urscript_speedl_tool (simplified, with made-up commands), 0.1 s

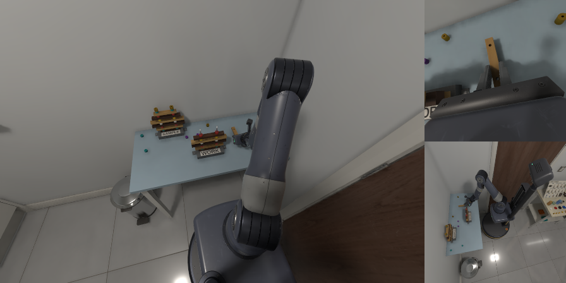R 148 687 561, -18 70 69, 97 0 26, 19. Base. Head -14 53. Camera 720, 0 79 61, 100 0 0

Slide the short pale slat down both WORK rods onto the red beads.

speedl(in_tool([0.097, -0.039, -0.086, 0.48, 0.00, -0.48]), a=5)
rq_move(255)
set_base([0.000, 0.000, 0.00])
set_head([0.00, 0.00])
